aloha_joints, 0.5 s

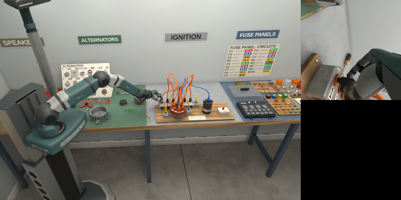R joints -63 70 66 -19 -54, 438 706 947, 69 27 -68, -24 96 14, 8, tips 8 31 122, 15 64 126, 7 45 63. Torso joints 745. Base. Camera 879 -550 1895, -32 75 -58, 93 38 -2
[-1.102, 1.221, 1.146, -0.326, -0.947, 0.09, 0.008, 0.031, 0.122, 0.015, 0.064, 0.126, 0.007, 0.045, 0.063, 0.745, 0.000, 0.000, 0.000]

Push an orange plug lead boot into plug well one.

[-1.095, 1.204, 1.026, -0.044, -0.767, 0.11, 0.014, 0.029, 0.124, 0.015, 0.065, 0.126, 0.007, 0.043, 0.069, 0.745, 0.000, 0.000, 0.000]
